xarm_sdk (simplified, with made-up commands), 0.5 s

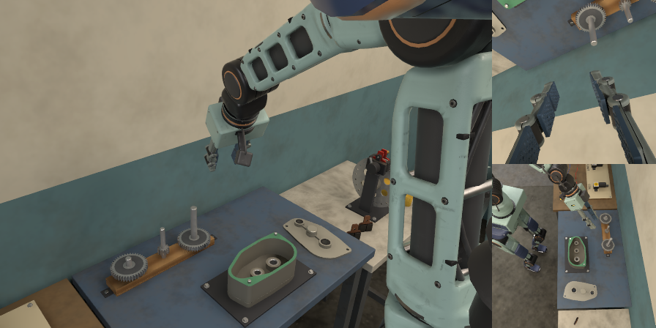R 573 -26 327, 59 -13 -80, 4 99 -13, 45. Camera -119 293 717, 78 -42 -47, -45 -89 4
arm.set_servo_cartesian([572.8, -25.6, 326.6, -170.8, 36.1, -176.8])
arm.set_gripper_position(275)

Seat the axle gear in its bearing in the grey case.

arm.set_servo_cartesian([596.6, -20.1, 300.3, -200.6, 28.6, -224.9])
